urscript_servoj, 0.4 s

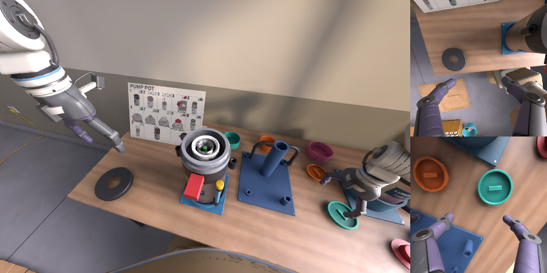R joints 116 74 -131 121 -74 -5 -54, 280 -455 96, 1 -6 -100, -99 -14 0, 93, tips 0 -55 146, 0 55 147. L joints 149 36 -118 121 -73 41 -118, 321 256 335, 3 -2 -100, -31 -95 1, 86, tips 0 52 146, 0 -51 147. Torso joints 485. Base. Camera 102 -1 594, 68 1 -73, 1 -100 0
servoj([2.0299, 1.2873, -2.2800, 2.1050, -1.2963, -0.0928, -0.9435]) # right
rq_move(67) # right
set_thumb([0.000, -0.055, 0.146]) # right
set_index([0.000, 0.055, 0.147]) # right
servoj([2.5971, 0.6247, -2.0662, 2.1033, -1.2729, 0.7209, -2.0610]) # left
rq_move(80) # left
set_thumb([0.000, 0.052, 0.146]) # left
set_index([0.000, -0.051, 0.147]) # left
set_torso([0.485])
set_base([0.000, 0.000, 0.0000])

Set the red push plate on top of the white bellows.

servoj([2.0676, 1.6444, -2.2278, 2.0514, -1.4582, -0.2017, -1.1343]) # right
rq_move(66) # right
servoj([2.6035, 0.6938, -2.1290, 2.0986, -1.3356, 0.7120, -2.1077]) # left
rq_move(81) # left
set_torso([0.488])
set_base([0.000, 0.000, 0.0002])
